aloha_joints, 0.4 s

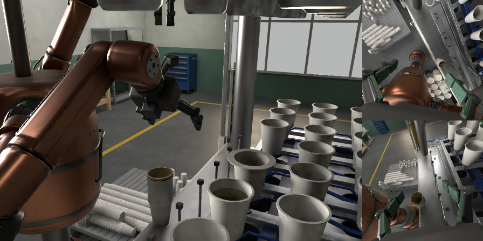R joints -18 84 62 134 126 -77 -6, 375 -338 201, 46 58 -67, 79 -62 0, 117. L joints 153 32 -102 59 154 -110 60, 431 -33 437, 0 0 -100, 0 -100 0, 138. Torso joints 674. Camera 159 -1054 455, 29 90 -32, 95 -31 0
[2.676, 0.554, -1.774, 1.021, 2.696, -1.913, 1.042, 1.00, -0.308, 1.460, 1.075, 2.345, 2.201, -1.344, -0.105, 0.85, 0.674]

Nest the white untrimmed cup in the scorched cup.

[2.677, 0.555, -1.775, 1.025, 2.696, -1.911, 1.043, 1.00, -0.370, 1.463, 1.180, 2.312, 2.003, -1.385, 0.146, 0.85, 0.674]
